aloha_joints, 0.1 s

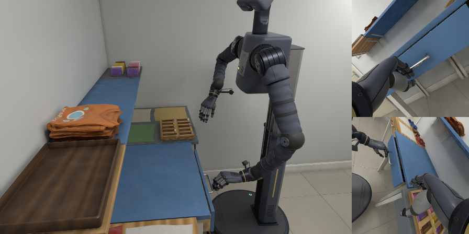R joints 17 69 -77 139 5 -40 33, 259 -146 929, 9 1 -100, 56 83 6, 80, tips 15 -1 125, 21 94 126, 4 94 125, -13 95 122, -27 92 108. L joints -17 27 -58 65 -104 -65 146, 261 217 696, 62 3 -78, -78 -4 -62, 8, tips 15 -36 125, 21 -58 125, 4 -59 126, -13 -59 121, -28 -61 109. Torso joints 845. Base. Camera 468 1232 1556, 0 -91 -41, -100 1 -2
[-0.303, 0.470, -1.006, 1.132, -1.821, -1.134, 2.554, 0.08, 0.015, -0.036, 0.125, 0.021, -0.058, 0.125, 0.004, -0.059, 0.126, -0.013, -0.059, 0.121, -0.028, -0.061, 0.109, 0.305, 1.202, -1.349, 2.433, 0.091, -0.699, 0.576, 0.83, 0.015, -0.001, 0.125, 0.021, 0.094, 0.126, 0.004, 0.094, 0.125, -0.013, 0.095, 0.122, -0.027, 0.092, 0.108, 0.845, 0.000, 0.000, 0.000]

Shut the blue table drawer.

[-0.288, 0.472, -1.001, 1.135, -1.812, -1.114, 2.549, 0.10, 0.015, -0.036, 0.125, 0.021, -0.058, 0.126, 0.004, -0.061, 0.126, -0.013, -0.058, 0.122, -0.028, -0.061, 0.109, 0.306, 1.201, -1.349, 2.433, 0.093, -0.699, 0.575, 0.83, 0.015, -0.001, 0.125, 0.021, 0.094, 0.126, 0.004, 0.094, 0.125, -0.013, 0.095, 0.122, -0.028, 0.096, 0.106, 0.845, 0.000, 0.000, 0.000]
